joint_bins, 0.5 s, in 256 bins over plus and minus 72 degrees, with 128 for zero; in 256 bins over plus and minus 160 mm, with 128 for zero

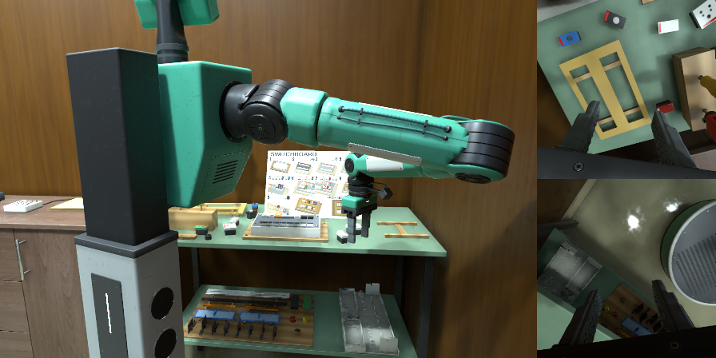R joints 30 79 -54 131 68 -80 160, 374 -370 89, -1 1 -100, -94 33 1, 56. L joints 90 46 -88 97 91 -93 -47, 610 252 256, -1 0 -100, -99 13 1, 57. Torso joints 668. Base. Camera -627 -611 459, 87 46 -20, 47 -88 -2

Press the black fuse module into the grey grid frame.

128 128 128 128 128 128 128 130 122 105 123 114 123 136 120 132 127 128 128 128
